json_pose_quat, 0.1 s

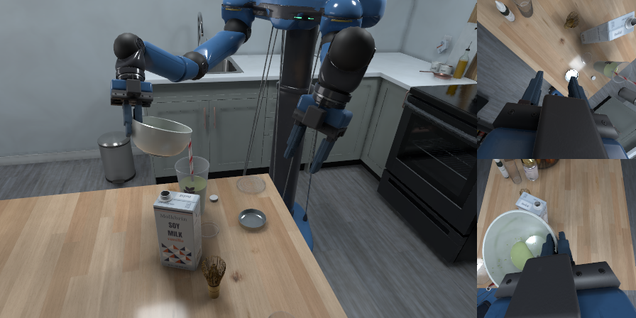R 845 -27 303, 50 48 -72, 81 -56 19, 11. L 755 372 318, 22 -18 -96, -16 -98 14, 52. Camera 1295 541 643, -74 -44 -51, -53 85 3
{"right": {"position": [0.845, -0.027, 0.303], "rotation": [0.092, -0.804, -0.461, -0.363], "gripper": 0.011}, "left": {"position": [0.755, 0.372, 0.318], "rotation": [0.081, 0.987, -0.071, 0.116], "gripper": 0.052}}

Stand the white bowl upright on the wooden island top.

{"right": {"position": [0.845, -0.050, 0.295], "rotation": [0.109, -0.855, -0.368, -0.348], "gripper": 0.000}, "left": {"position": [0.755, 0.372, 0.319]}}
